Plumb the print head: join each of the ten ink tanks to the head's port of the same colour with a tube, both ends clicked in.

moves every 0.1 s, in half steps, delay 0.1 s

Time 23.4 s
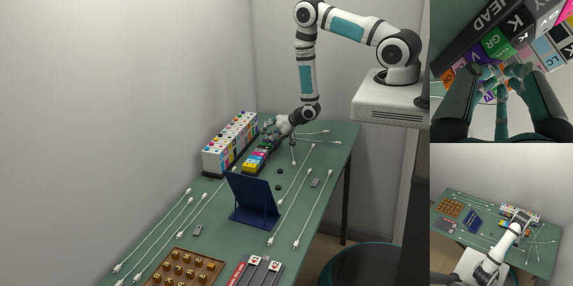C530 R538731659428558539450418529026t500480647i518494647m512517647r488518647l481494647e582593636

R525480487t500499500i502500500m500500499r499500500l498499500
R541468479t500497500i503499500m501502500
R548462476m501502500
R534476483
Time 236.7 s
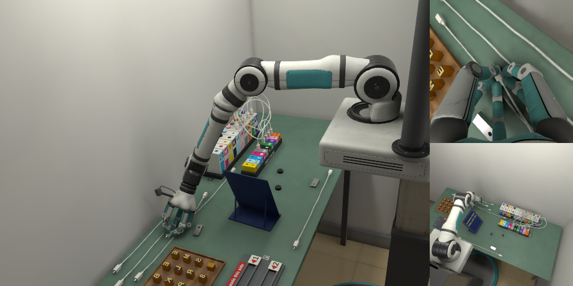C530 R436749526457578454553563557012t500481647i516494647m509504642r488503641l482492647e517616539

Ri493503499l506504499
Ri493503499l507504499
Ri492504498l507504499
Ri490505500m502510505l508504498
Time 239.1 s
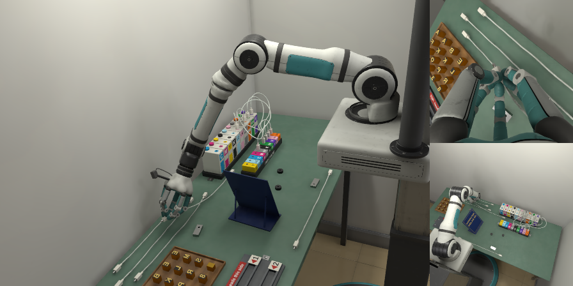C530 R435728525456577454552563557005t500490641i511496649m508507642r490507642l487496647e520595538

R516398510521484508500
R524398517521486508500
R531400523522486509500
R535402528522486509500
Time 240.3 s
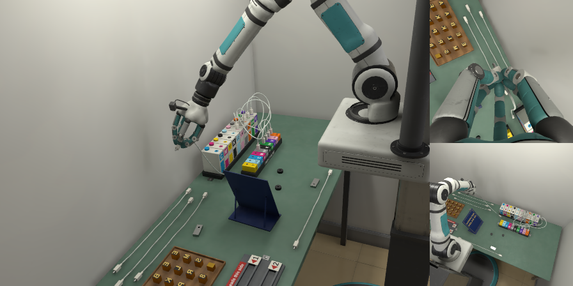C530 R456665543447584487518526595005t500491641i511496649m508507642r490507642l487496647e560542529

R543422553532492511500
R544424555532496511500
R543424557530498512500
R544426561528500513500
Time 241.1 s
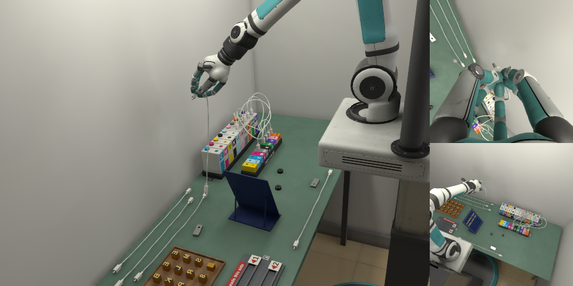C530 R473631568432571521515486598005t500491641i511496649m508507642r490507642l487496647e593531520

R539438559524518517500
R541444558526518517500
R545446563525518515500
R550446567524520513500
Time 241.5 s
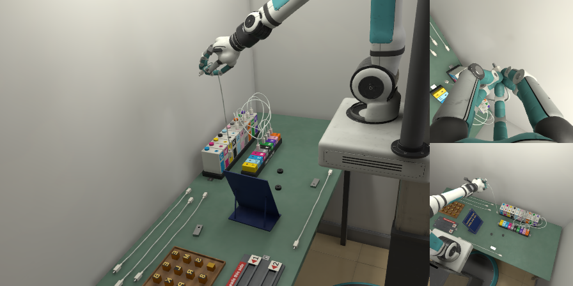C530 R482617582428556541529471591005t500491641i511496649m508507642r490507642l487496647e604530515

R559458572521520508500
R567472575523518502500
R573488574524516495500
R578506571523514489500
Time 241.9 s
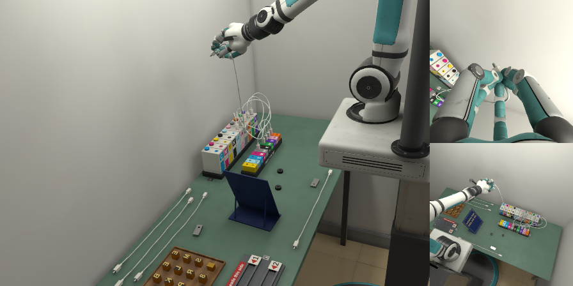C530 R494607598432543559543458580005t500491641i511496649m508507642r490507642l487496647e611531511

R580524566523512483500
R580538561523510478500
R578548556521508474500
R578554552518508474500
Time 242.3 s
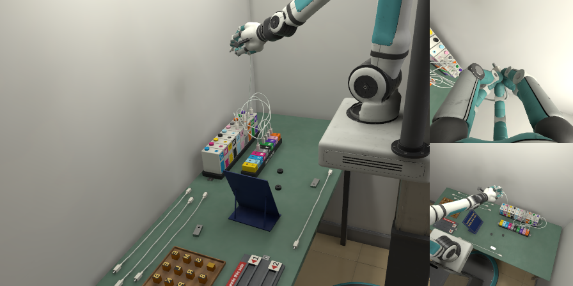C530 R512611612442539572543440567005t500491641i511496649m508507642r490507642l487496647e610531509

R578556552516506473500
R578556552516506473500
R578556552514506473500
R577554550509506473500
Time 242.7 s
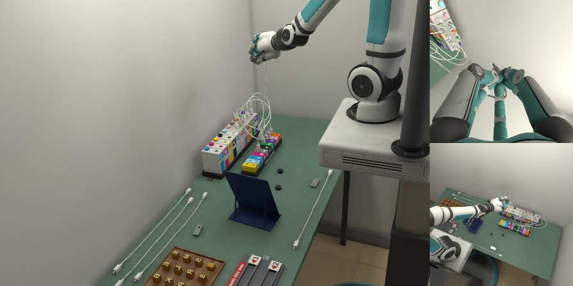C530 R527621622452539578533425558005t500491641i511496649m508507642r490507642l487496647e604530514

R577554550508504474500
R576558548509504476500
R573564543507502477500
R567572534502500477500
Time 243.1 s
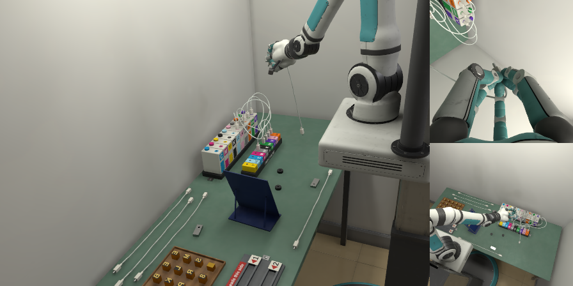C530 R546635635464541583517415550005t500491641i511496649m508507642r490507642l487496647e598531525

R557582522499498479500
R545590507497494479500
R531594492495488480500
R516596477491484482500
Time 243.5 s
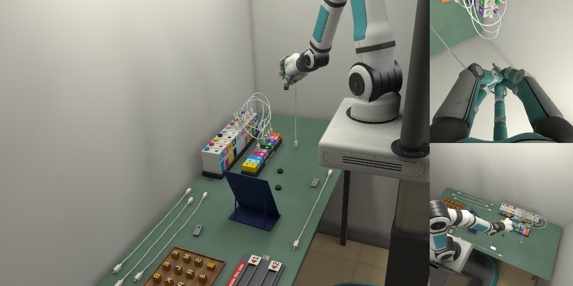C530 R559654640469547582501413550005t500491641i511496649m508507642r490507642l487496647e594535542

R503596465490482483500
R493592457491478486500
R484590452490476489500
R479588450491474491500
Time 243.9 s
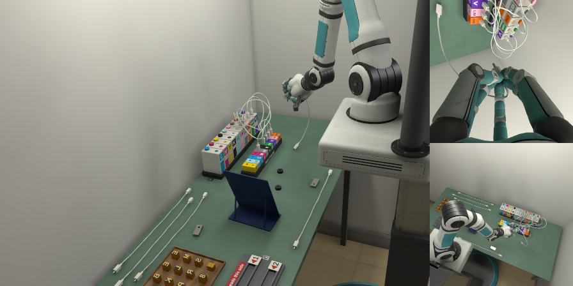C530 R560676633464556574483418554005t500491641i511496649m508507642r490507642l487496647e590543559

R470584450492472493500
R462582452493472494500
R450572455496470495500
R436560459499466498500
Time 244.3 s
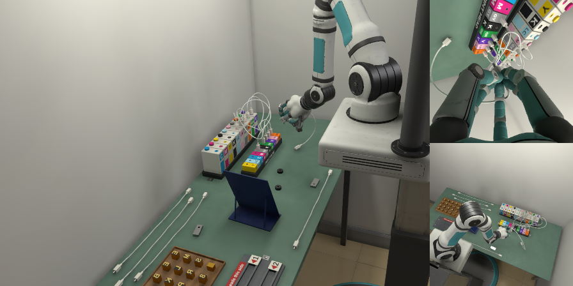C530 R554693623455562564468422554005t500491641i511496649m508507642r490507642l487496647e585554574

R425546467504464503500
R420536476506466504500
R425546482506468504500
R431562486507470506500
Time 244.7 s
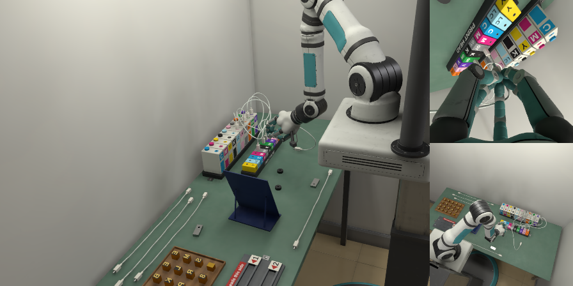C530 R536707614439562549454421542005t500491641i511496649m508507642r490507642l487496647e575566582

R440572500507474506500
R446570512507480506500
R456554519504488505500
R466536516
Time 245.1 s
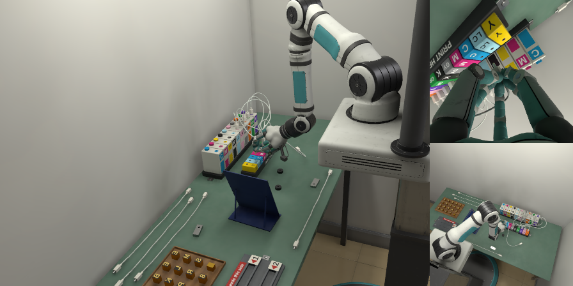C530 R521722614428557540450418528005t500491641i511496649m508507642r490507642l487496647e566584589

R482516509
hold
hold
hold
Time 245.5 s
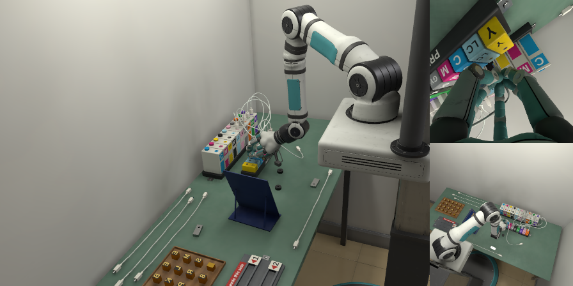C530 R516727617427556538450417526005t500491641i511496649m508507642r490507642l487496647e563590590

hold
hold
hold
R501498497
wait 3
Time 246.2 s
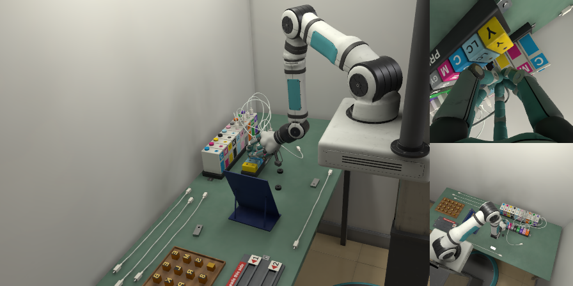C530 R516727616427556538450417526005t500491641i511496649m508507642r490507642l487496647e563590590

R501506497502500504500
R501512497
R501514497502500504500
R503512496
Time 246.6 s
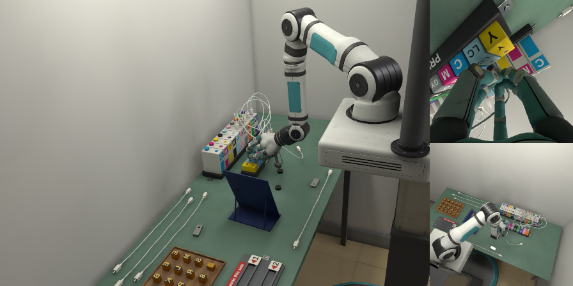C530 R516729616426555539452416526005t500491641i511496649m508507642r490507642l487496647e563592591

R503512496502500504500
R503512496502500504500
R503510496m492491493r510492493
Rt500502500l522506486
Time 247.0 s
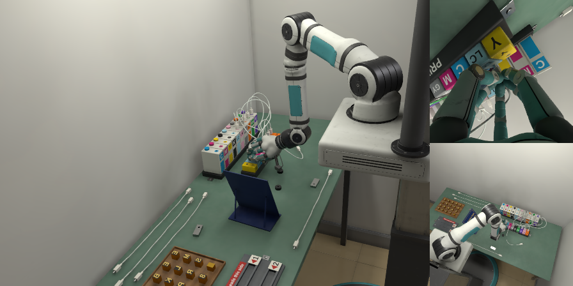C530 R516731616424552540454414524005t500492640i511498648m507508643r491508643l487497647e563596592

hold
hold
R503514496500500500500t500507495i468509475m487483485r514484486l530508477
R504520494501500502500t500510493i465510471m485480482r516481483l533509474
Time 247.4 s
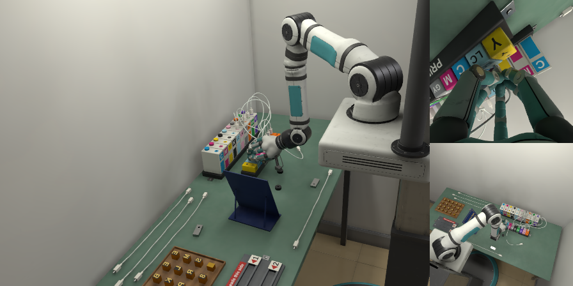C530 R516731616424551540455414524005t500493640i511498648m507509643r491509643l487498647e563597592

R506522493500500504500
R505524491499500503500t500507496m484480482l533508474
R505526491498500501500i464510471
R505522491r517481482l533509473
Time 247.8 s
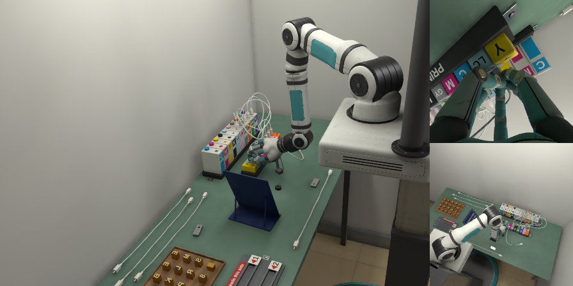C530 R517732616422547541458412522000t500499636i511498648m507509643r491509643l488498647e563601593

Rr517480482
R505520491496500497500m484479481l534508473
hold
Ri464509471
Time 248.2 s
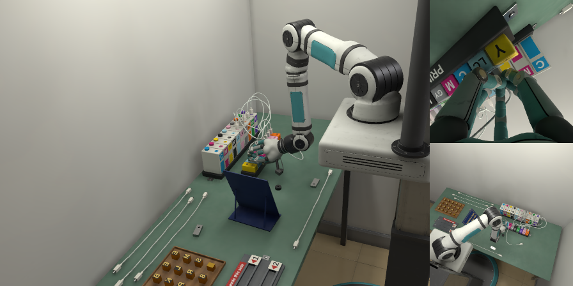C530 R516733616421545542460411521001t500500636i510499648m507509643r491509643l488498647e564603594

R505518491495500494500t500502499
R500510496491500486500i463510471
R496500497489500481500m484478481
R494494501i462510471
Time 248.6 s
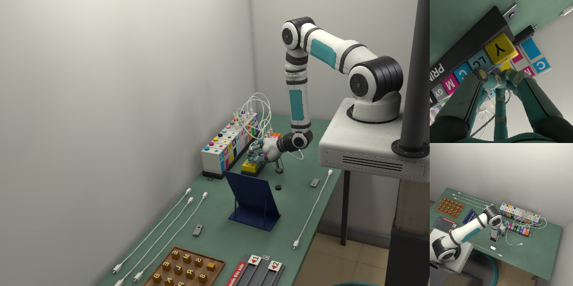C530 R516732616423548541458412523001t500500636i510499649m507509643r491509643l488498647e563601593

R491488504497500495500i463510471l534509473
R493490503t500499501i472508479m488486488r513486488l526507481
Rt500490506i492502491m497498497r505499497l509502492
Rt500484509i506498496m504507502r499507502l496499498
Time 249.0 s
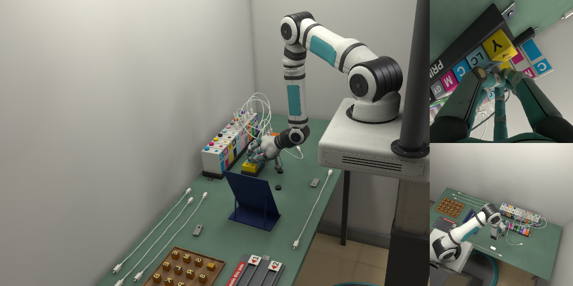C530 R516731616426554539452416526000t500498637i510496650m507507643r491507643l487496648e562596591

Rt500482510i508498497m505509504r497509504l494499499
R496496502t500482509i508498498m505511504r497511504l494499499
R498496501t500488506i505499500m503507503r498510504l496499500
R509490496t500492504i501500501m501502501r499505502l499499501
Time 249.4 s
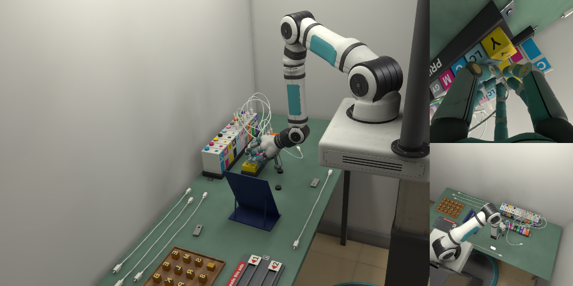C530 R516731616426554539452416526020t500482646i517494646m511514646r489514646l483495646e562595591

R523482489t500493502i502500501m501501500r498504501l498499501
R541470478t500500498r498502499l498499500
R549464472t500504497i502499500r499500499
R533476482r500499499
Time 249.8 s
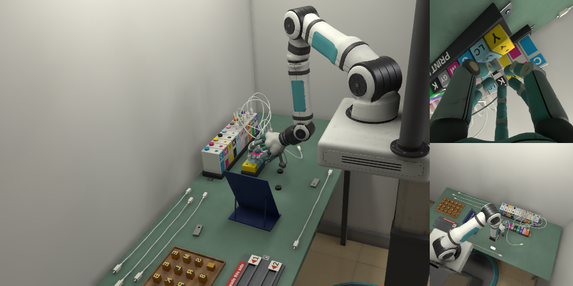C530 R522726613426554540452416526031t500474648i520494647m512517647r487519647l480493647e566591592

R511490495
Rr500499500
hold
hold
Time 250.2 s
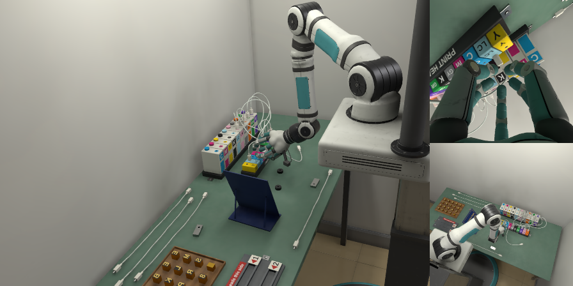C530 R524724612426554539452416526028t500477647i521493647m513518647r487518647l479493646e569588592

R504474500496506502500
R507448501493516503500
R506438504492524506500
R506440504489528510500
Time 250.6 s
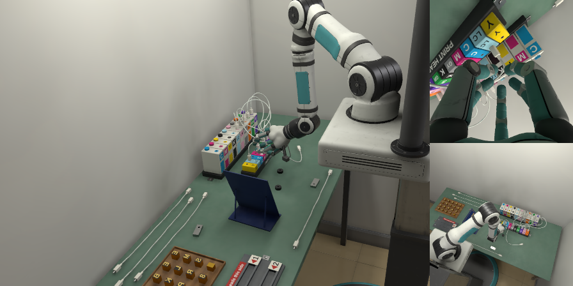C530 R525717612428554543456416532028t500478647i521493647m513518647r487518647l479493646e569583589

R506444504488532512500
R506446504490532511500
R507448506491532513500
R507448506492532515500
